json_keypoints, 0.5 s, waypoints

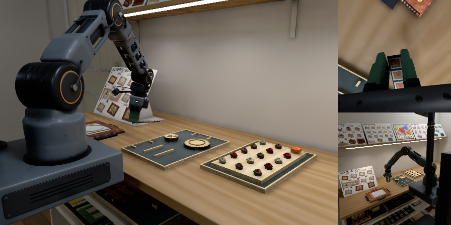R 489 279 878, -16 16 -97, 70 72 0, 22. Base. Camera -180 -663 1165, 66 71 -22, 73 -68 -1
{"arm": {"points": [508.5, 259.6, 995.2, 474.7, 263.8, 878.3, 503.8, 293.8, 878.4]}, "base": [0.0, 0.0, 0.000]}

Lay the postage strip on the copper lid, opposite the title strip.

{"arm": {"points": [409.4, 367.8, 986.0, 372.4, 354.6, 870.8, 379.9, 394.0, 870.9]}}
